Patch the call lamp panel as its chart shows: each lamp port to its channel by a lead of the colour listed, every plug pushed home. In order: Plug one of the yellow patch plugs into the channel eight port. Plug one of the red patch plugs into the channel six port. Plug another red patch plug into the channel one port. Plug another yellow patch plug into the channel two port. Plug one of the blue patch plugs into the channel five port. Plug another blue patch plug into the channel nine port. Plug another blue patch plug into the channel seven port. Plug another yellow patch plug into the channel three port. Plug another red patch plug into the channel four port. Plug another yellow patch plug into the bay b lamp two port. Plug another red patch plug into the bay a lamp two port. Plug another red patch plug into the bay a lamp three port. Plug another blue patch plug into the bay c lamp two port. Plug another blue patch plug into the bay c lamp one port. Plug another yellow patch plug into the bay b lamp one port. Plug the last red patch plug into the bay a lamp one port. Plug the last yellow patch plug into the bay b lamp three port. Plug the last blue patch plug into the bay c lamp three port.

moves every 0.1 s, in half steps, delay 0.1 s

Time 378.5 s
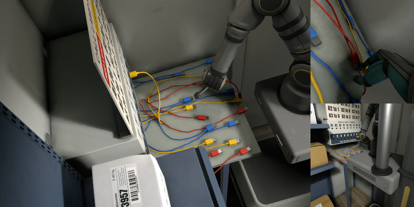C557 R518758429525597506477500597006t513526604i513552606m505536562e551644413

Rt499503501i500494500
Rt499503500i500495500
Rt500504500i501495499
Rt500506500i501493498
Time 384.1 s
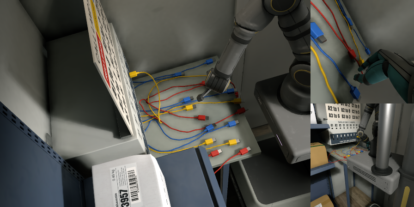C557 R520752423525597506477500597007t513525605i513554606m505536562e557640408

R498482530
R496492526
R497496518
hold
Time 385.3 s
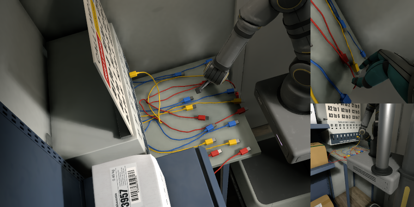C557 R519750429526596506477500597016t512519605i513560605m505536563e559639409

R494542504
R496540502
R498534500
R498524500
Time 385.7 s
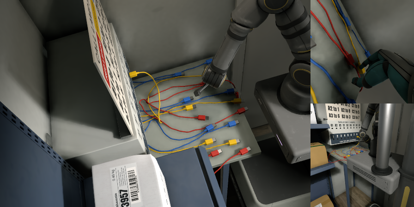C557 R518756430526596506477500597016t512519605i513560605m505536563e553643413

hold
hold
hold
hold
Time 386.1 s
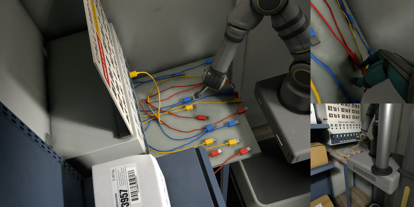C557 R518759430525597506477500597016t512519605i513560605m505536563e551645414

R504500500
R510502499t500504500i499497500
Rt500506500i499495500
Rt500506500i500494500
Rt500506500i500494500
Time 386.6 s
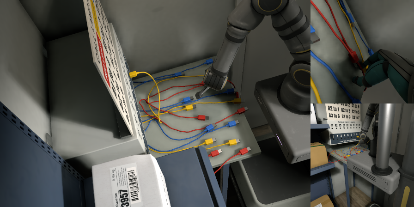C557 R519759430525597506477500597011t513523605i512557606m505536562e551645414

R500500500t500506500i501494500
Rt500506500i501494500
Rt501507500i501493500
Rt501507500i501493500
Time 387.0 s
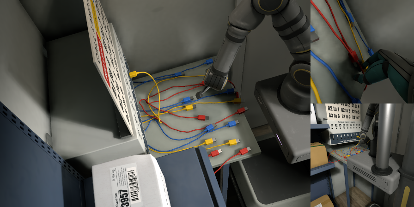C557 R519759430525597506477500597002t512528605i513551606m505536563e551644414

Rt500506499i501492499
Rt500507500i501491498
Rt500506500i501492498
Rt500507499
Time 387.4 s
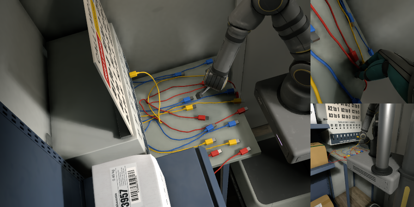C557 R519759430525597506477500597000t513535606i514543606m505536563e551644414

Rt500507498i501493498
Rt501512496i502489496m500500498
Rt501515495i502486494m500500497
hold
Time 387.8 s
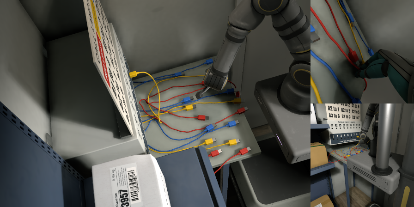C557 R519759430525597506477500597000t513535606i514543605m505536562e551644414

Rm500500497
hold
Rm500500497
Ri496491496
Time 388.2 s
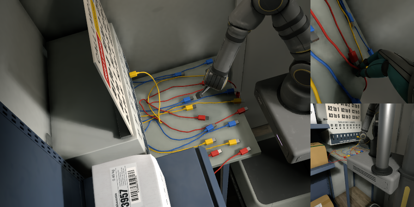C557 R519759430525597506477500597000t512538605i521539604m505537558e551644414

Rm500500497
hold
Ri495491496m500500498
Rt502513496m500500498
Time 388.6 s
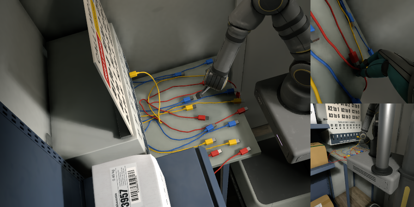C557 R519759430525597506477500597000t512538605i521538604m505537556e551644414

Ri496490495m500500498
hold
Rm500500498
R500500500t505509498i501492497
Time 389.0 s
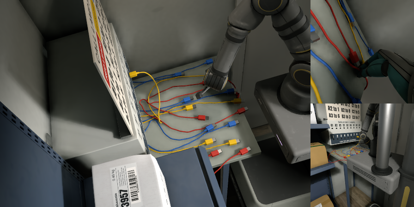C557 R519759430525597506477500597000t508538604i515540605m505538554e551644414

Rt506507498i501493497m501499500
hold
Rm500499501
Rt505509498
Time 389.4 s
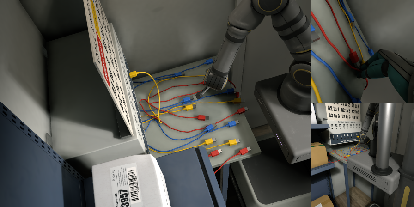C557 R519759430525597506477500597000t508537605i514540604m506537554e551644414

Rm500500502
R498496500
R496488500
R492474499
